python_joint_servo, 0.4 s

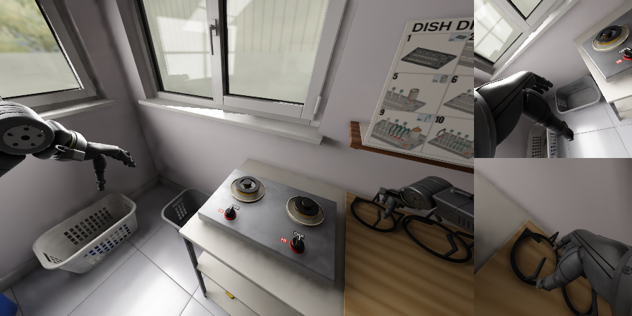R joints 85 59 -97 77 61 -52 52, 632 -418 887, 1 0 -100, 93 -36 1, 42, tips 12 2 105, 12 76 105, 5 37 62, -9 33 55, -18 33 50. L joints -68 79 97 124 88 -82 23, 387 416 1086, 0 0 -100, -100 0 0, 81, tips 13 10 103, 18 -89 104, 3 -90 105, -11 -90 102, -24 -88 86. Torso joints 678. Base. Camera 139 21 1367, 80 19 -56, 23 -97 0
right.servo_j([1.491, 1.024, -1.692, 1.341, 1.065, -0.907, 0.906])
right.gripper.move(0.042)
right.move_thumb(0.012, 0.002, 0.105)
right.move_index(0.012, 0.076, 0.105)
right.move_middle(0.005, 0.037, 0.062)
right.move_ring(-0.009, 0.033, 0.055)
right.move_little(-0.018, 0.033, 0.050)
left.servo_j([-1.179, 1.384, 1.685, 2.162, 1.536, -1.431, 0.409])
left.gripper.move(0.081)
left.move_thumb(0.013, 0.010, 0.103)
left.move_index(0.018, -0.089, 0.104)
left.move_middle(0.003, -0.090, 0.105)
left.move_ring(-0.011, -0.090, 0.102)
left.move_little(-0.024, -0.088, 0.086)
torso.move(0.678)
base.move(0.000, 0.000, 0.000)

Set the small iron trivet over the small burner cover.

right.servo_j([1.487, 1.022, -1.692, 1.335, 1.060, -0.909, 0.918])
right.gripper.move(0.041)
right.move_middle(0.005, 0.036, 0.062)
right.move_ring(-0.009, 0.034, 0.055)
